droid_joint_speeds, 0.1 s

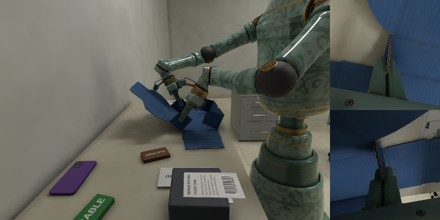R joints 70 10 -69 49 121 -129 85, 511 -123 61, -38 0 -92, -2 -100 0, 2. L joints 59 30 -79 105 52 -94 102, 520 106 61, 57 -1 -82, -2 -100 -1, 2. Torso joints 358. Base. Camera 549 874 349, 5 -95 -30, -100 -2 -7

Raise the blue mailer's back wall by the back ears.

[0.00, 0.02, 0.00, 0.03, 0.01, 0.00, 0.02, 1.00, 0.06, 0.08, -0.03, 0.29, 0.10, -0.26, -0.04, 1.00, -0.001, 0.000, 0.000, 0.00]
